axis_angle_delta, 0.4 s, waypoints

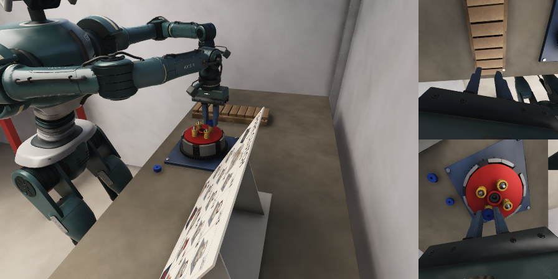R 488 120 113, 0 0 -100, -99 14 0, 23. L 395 394 138, 0 0 -100, -31 -95 0, 30. Base. Camera 723 -650 531, -26 81 -52, 96 28 -3

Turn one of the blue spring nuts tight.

right position: 0.0 0.0 0.0; rotation: 0.00 0.00 1.00 54.7; gripper: 3.8
left position: 0.0 0.0 0.0
